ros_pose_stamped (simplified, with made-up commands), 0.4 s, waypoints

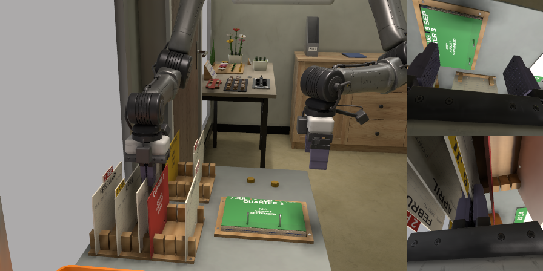R 516 -324 158, 2 0 -100, 3 100 0, 2. L 472 69 216, 0 0 -100, 100 -3 0, 94. Camera 1449 -102 593, -94 -9 -32, -10 100 0
right_pose: {position: {x: 0.5158, y: -0.3235, z: 0.1580}, orientation: {x: 0.014, y: 1.000, z: 0.001, w: 0.011}}
right_gripper: {position: 0.0023}
left_pose: {position: {x: 0.4716, y: 0.0688, z: 0.2161}, orientation: {x: -0.716, y: -0.698, z: 0.002, w: 0.001}}
left_gripper: {position: 0.0940}

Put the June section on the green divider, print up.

right_pose: {position: {x: 0.5154, y: -0.3239, z: 0.3133}, orientation: {x: 0.044, y: 0.979, z: -0.007, w: 0.198}}
right_gripper: {position: 0.0000}
left_pose: {position: {x: 0.4717, y: 0.0687, z: 0.2162}, orientation: {x: -0.716, y: -0.698, z: 0.002, w: 0.001}}
